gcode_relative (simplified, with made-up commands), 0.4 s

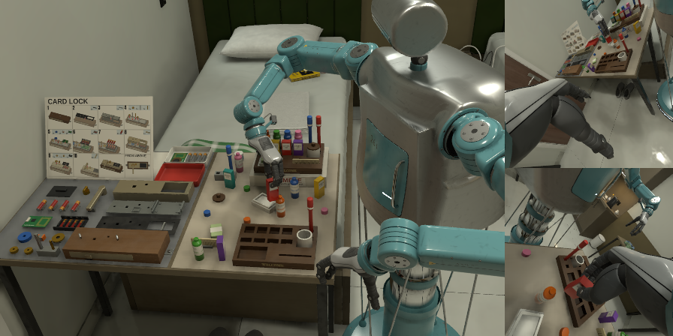R 349 -242 954, 6 9 -99, -17 98 8, 15, tips 16 30 124, 23 61 126, 6 59 126. L 376 305 1045, 0 0 -100, -47 88 0, 96, tips 15 12 123, 21 -106 124, 4 -106 125. Base. Camera 728 971 1854, -21 -80 -55, -95 31 -9

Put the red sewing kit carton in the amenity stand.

T1 G91 G1 X15.1 Y40.7 Z-13.1 A1.9 B-1.2 C-16.3 S0.0
